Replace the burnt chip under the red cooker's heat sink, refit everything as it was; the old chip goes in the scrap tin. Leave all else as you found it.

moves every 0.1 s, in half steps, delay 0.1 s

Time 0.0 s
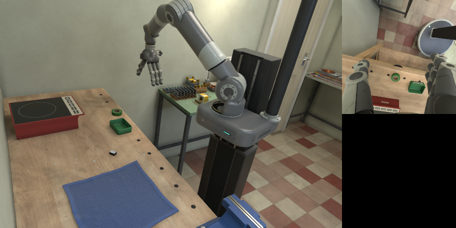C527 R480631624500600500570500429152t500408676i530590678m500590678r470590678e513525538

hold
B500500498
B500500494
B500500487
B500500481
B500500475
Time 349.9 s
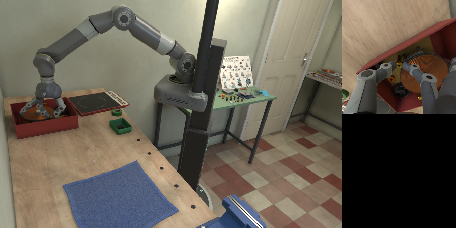C527 R370661530500600500400500507012t500482675i530626655m500518678r470626655e450540556

R500504500500610500500
R500504500500610500500
R500504500500610500500
R500504500500610500500e516512457
R499504502502610501500
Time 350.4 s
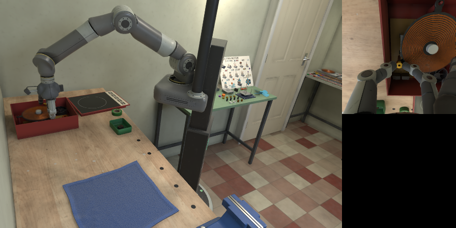C527 R370662530500600500456500590013t500482675i530626655m500518678r470626655e453541547

R499504502502610501500
R499504502500610500500
R499504502500610500500
R501504503500610500500
R501502503500610500500
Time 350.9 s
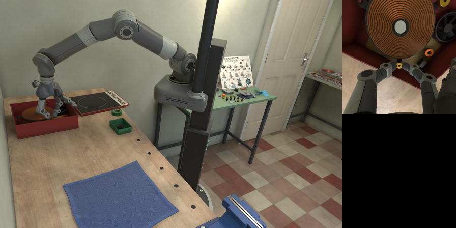C527 R370662530500600500555500583013t500482675i530626655m500518678r470626655e457546537

R501504503500610500500
R501504503501610498500
R499504508503598499500t500505498
R498504512503578499500t500504499m500494498
R501504515503550499500
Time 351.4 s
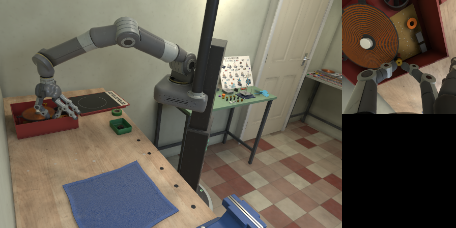C527 R370661528500600499600500499009t500483675i530626655m500515677r470626655e460551528

R502506513
R502506511
hold
Rt500501499m500498499
Rt500492500m500504500
R504506512500504500500t500493499m500504499
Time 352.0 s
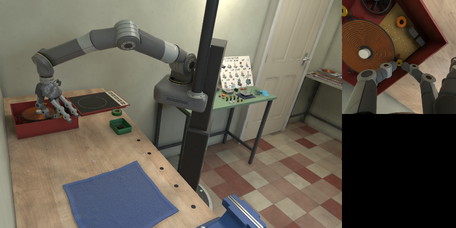C527 R370661529500600500598500478010t500482675i530626655m500516677r470626655e461553526

Rt500493499m500504499
R501504504t500493500m500504499
Rt500495502m500501501
Rt500497504
Rt500503503m500498501
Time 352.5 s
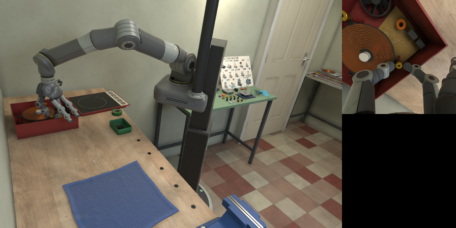C527 R370662530500600500597500477022t500476673i530626655m500521676r470626655e461553526

R500504500501500498500t500504502
Rt500505502
Rt500505501
Rt500504500m500498499
Rt500502498m500497498
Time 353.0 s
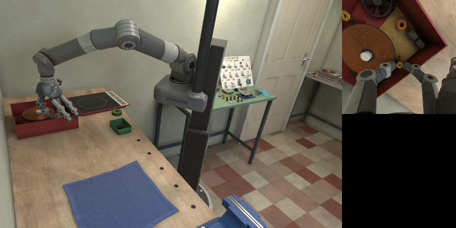C527 R370661531499600500597501477017t500480677i530626655m500521678r470626655e461553526

Rt500499498m500496498
R503504499499486497500t500495498m500496498
R503498499499460497500t500495498m500495499
R500494500501432498500t500495498
R499494502500408500500t500498500m500498501
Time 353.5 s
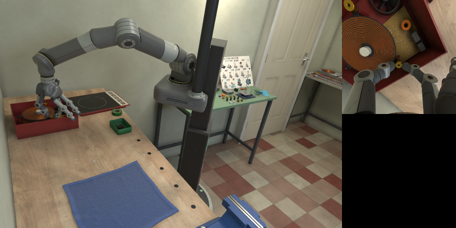C527 R370661530500600500600500499018t500477674i530626655m500518676r470626655e461552527

R500496500500396500500t500501501m500500501
R500498500500392500500t500503502m500503502
R500498500500394500500t500503501m500505501
R500500500500392500500m500505501
R500500500498392499500m500502500
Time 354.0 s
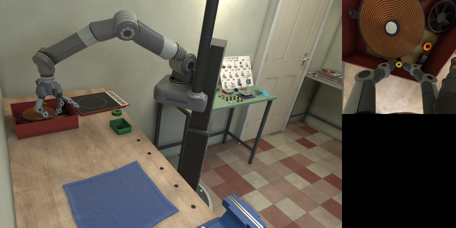C527 R370660530500600500555500584020t500478675i530626655m500520678r470626655e458545536

R500500500499394497500
R499498502500394500500t500499501m500499500
R502498501500392500500m500499500
R502498501500392500500
R500498500500394500500
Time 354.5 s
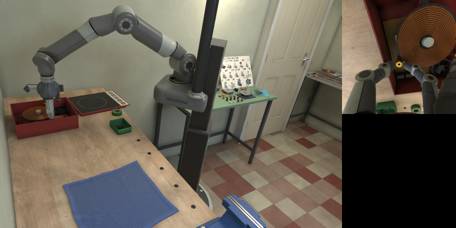C527 R370660530500600500455500589021t500477676i530626655m500521678r470626655e454541546

R500500500500394500500
R500500500498392499500
R499500502500392500500
R499500502500394500500
R502500501501394498500
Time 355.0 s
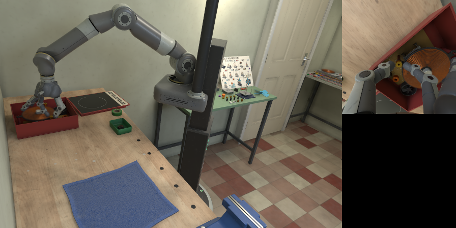C527 R370660530499600500400499506021t500477676i530626655m500521678r470626655e451539555

R502498501500394500500
R500498500500394500500
R500498500500392500500
R500502500500392500500
R500500500500394500500
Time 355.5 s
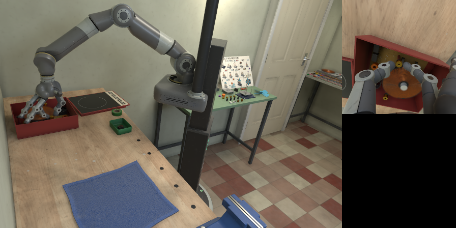C527 R370660530500600500445500417021t500477676i530626655m500521678r470626655e448539564

R500500500501394498500
R499500502501396498500
R499500502500398500500
R500500500500398500500
R502500501500398500500
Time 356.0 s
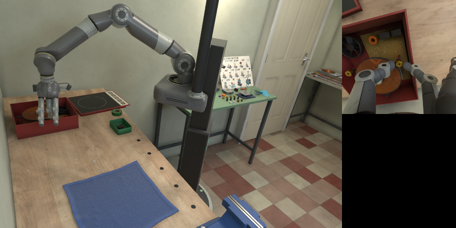C527 R370660530500600500532500405021t500477676i530626655m500521678r470626655e445541572

R500500500500398500500
R500500500500398500500
R503500499500398500500e485520541
R502502501500404500500e478534560
R497506503500422500500e481534546
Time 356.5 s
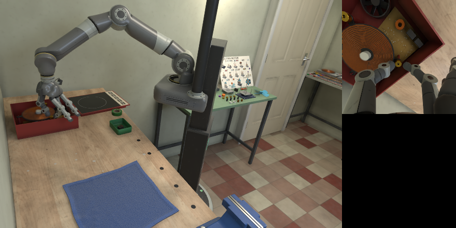C527 R371660530500600500597500476021t500477676i530626655m500521678r470626655e442545580

R497508501500444500500
R501506496500472500500
hold
hold
Rt500501500m500496500
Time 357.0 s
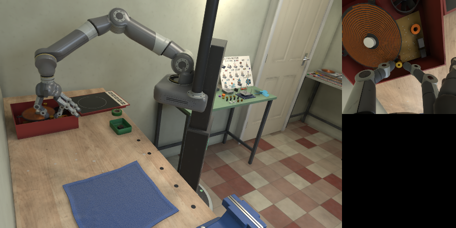C527 R370661530499600500598501520021t500477676i530626655m500521678r470626655e440549587

R502502501501500498500t500506500m500491497
Rt500512497m500491497
Rm500491497
Rm500491497
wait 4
R500504500500526500500
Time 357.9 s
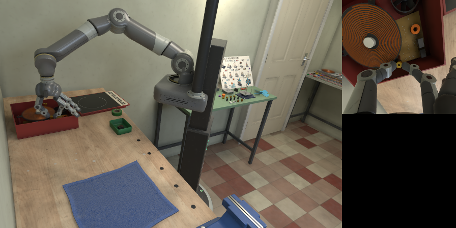C527 R370661530500600500598500520012t500481676i530626655m500517677r470626655e440549586

R502506501500554500500
R502508501500580500500e510480466
R501506503498600499500e521466437
R502506501501606498500
R502506501501606498500
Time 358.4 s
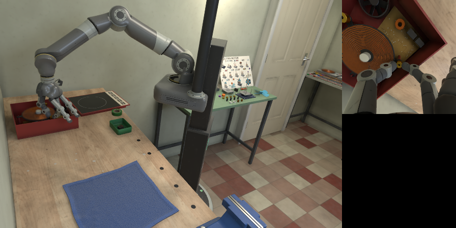C527 R370661530499600500596501474012t500482675i530626655m500517677r470626655e442545579

R502506501498606499500
R502506501500604500500
R502506501501604498500
R502506501499604497500
R502506501498606499500
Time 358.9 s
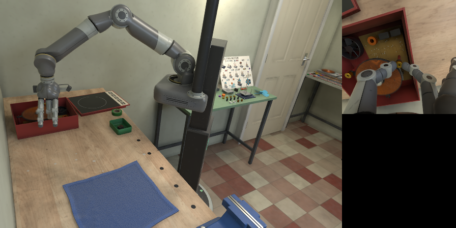C527 R370661530500600500520500402012t500482675i530626655m500517678r470626655e445542571

R503504499500608500500
R503504499500608500500
R501504498500610500500
R501504498500610500500
R501504498500610500500
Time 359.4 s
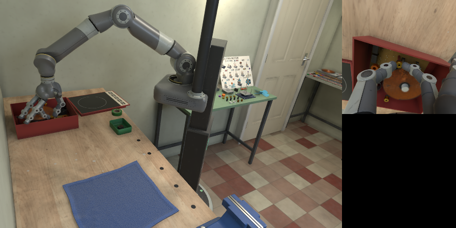C527 R370661531500600500434500425012t500482675i530626655m500517678r470626655e448540563

R500504500500610500500
R500504500500608500500
R500504500500608500500
R500504500500610500500
R500504500500610500500
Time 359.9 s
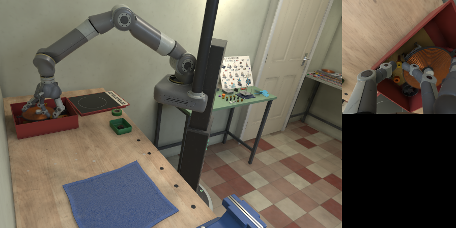C527 R370661530500600500404500529012t500482675i530626655m500517677r470626655e451540555

R500504500500610500500e513508458
R500504500500610500500
R500504500500608500500
R500502500500608500500
R500504500502610501500
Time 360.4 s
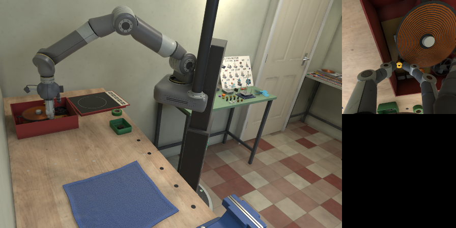C527 R370662530500600500467500595012t500482675i530626655m500517677r470626655e454542545

R500504500502610501500
R499502502500610500500
R499504502500608500500
R499504502500608500500
R500502500500610500500
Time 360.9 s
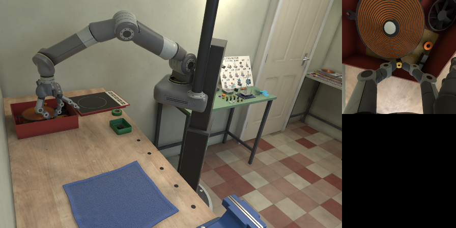C527 R370662530500600500573500569012t500482675i530626655m500517677r470626655e457546535

R501502503500610500500
R497504508502596501500t500505498
R499506508503574499500m500492497
R501504509501544498500
R501504509501518498500
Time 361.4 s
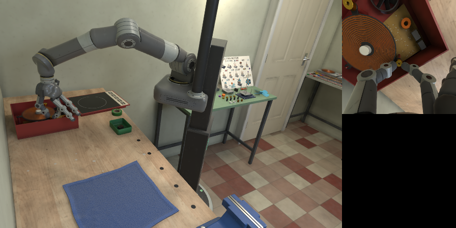C527 R370661529500600500599500485011t500482675i530626655m500516677r470626655e461552527

hold
hold
Rt500494500m500505500
Rt500493499m500504499
Rm500504499
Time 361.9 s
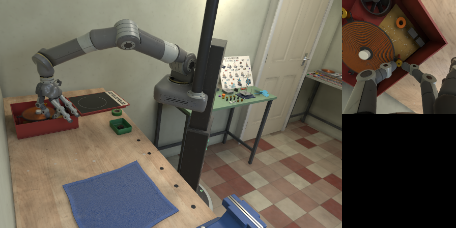C527 R370661529500600500597500477014t500481675i530626655m500518677r470626655e461553526

R501504504t500493500m500504500
Rt500494501m500501501
Rt500496502
Rt500499503
Rt500504503m500499500
Rt500504502
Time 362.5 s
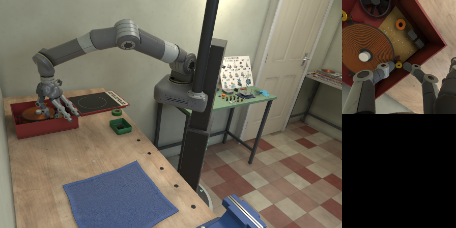C527 R370662530500600500597500477021t500476674i530626655m500521677r470626655e461553526

R500504500500500500500t500505502
Rt500504501
Rt500503500
R503506499499496497500t500501498m500499500
R503502499499476497500t500496498
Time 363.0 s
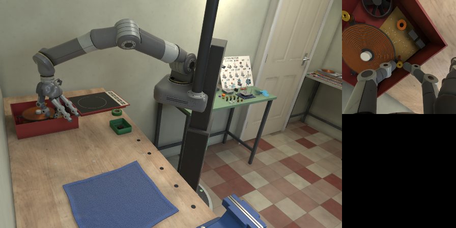C527 R370661530499600500597501477017t500480677i530626655m500521677r470626655e461553526

R503496499501450498500t500495498
R500494500500422500500t500495498
R500496500500402500500t500498499
R499496502500396500500t500500501
R500498500500394500500t500501502m500501501
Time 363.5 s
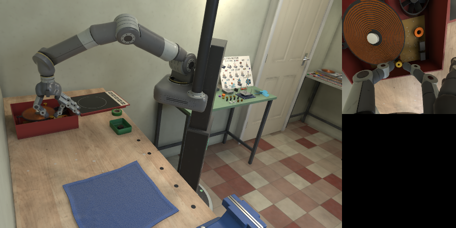C527 R370661530500600500590500543021t500476674i530626655m500520677r470626655e459548531

R500498500500394500500
R500498500501394498500t500501501
R500500500501394498500
R500500500498394499500
R500498500498394499500
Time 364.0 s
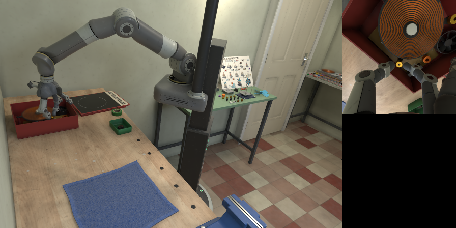C527 R370660530500600501510499600021t500477676i530626655m500521678r470626655e456543540

R501498503500394500500
R500498500500396500500
R500500500500396500500
R502500501500394500500
R502500501500394500500
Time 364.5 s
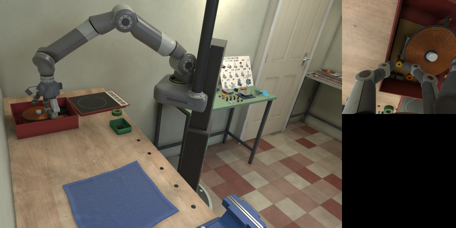C527 R370660530500600500420499560021t500477676i530626655m500521678r470626655e453540550

R500498500498394499500
R499500502501394498500
R499500502500396500500
R500500500500394500500
R500498500500394500500
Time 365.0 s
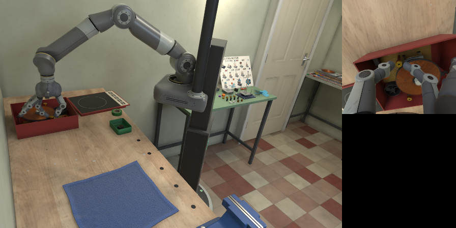C527 R370660530500600500404500472021t500477676i530626655m500521678r470626655e449539559

R502500501500394500500
R500500500500396500500
R500498500501394498500
R500500500501394498500
R500500500500394500500
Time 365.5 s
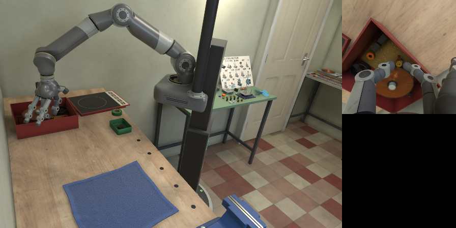C527 R370660530500600500475500403021t500477676i530626655m500521678r470626655e446540568

R499500502500394500500
R501500503500396500500
R500500500500396500500
R500498500500398500500
R500500500500400500500
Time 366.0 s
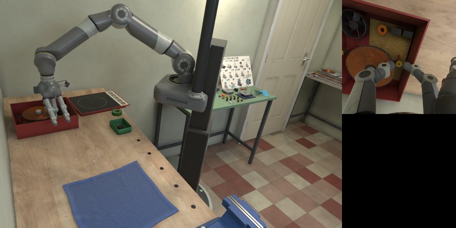C527 R370660530500600500576500436021t500477676i530626655m500521678r470626655e444542575

R502502501500400500500e490514528
R500504500501414498500
R500508500500434500500e489518519
R501508498500460500500
hold
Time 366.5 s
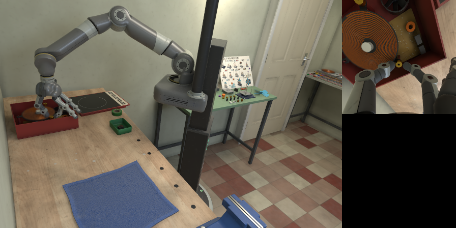C527 R370661530500600500600500509021t500477676i530626655m500521678r470626655e441546582

hold
Rt500506500m500495500
Rt500507501m500491497
Rt500512497m500491497
Rt500514495m500491497
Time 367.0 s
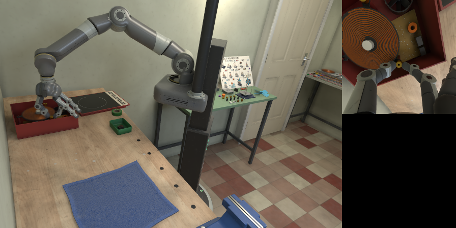C527 R370661530500600500599500511014t500480676i530626655m500518678r470626655e441546582

Rt500514494m500491497
R502502501
hold
Rt500511495m500490496
hold
Rt500510496
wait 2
R502506501500524500500
R502508501500552500500
R504506501498578499500
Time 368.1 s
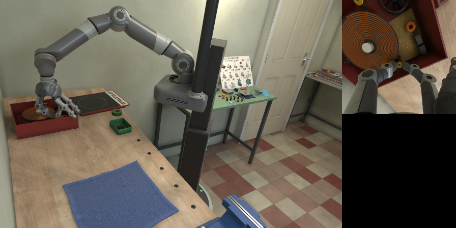C527 R370661530499600500600501498010t500484675i530626655m500517677r470626655e441546582

R504506501499596497500
R504506499501602498500
R503506499501602498500
R503506499500602500500
R503506499500602500500
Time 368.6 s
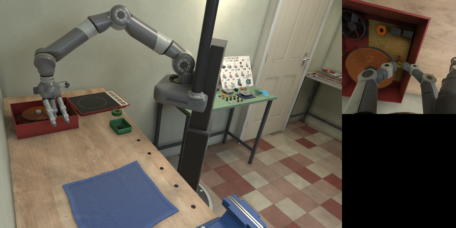C527 R370661531500600500560500420010t500484675i530626655m500517677r470626655e443544577

R503506499500604500500
R503506499500608500500
R503506499500608500500
R501506498498606499500
R501506498498608499500
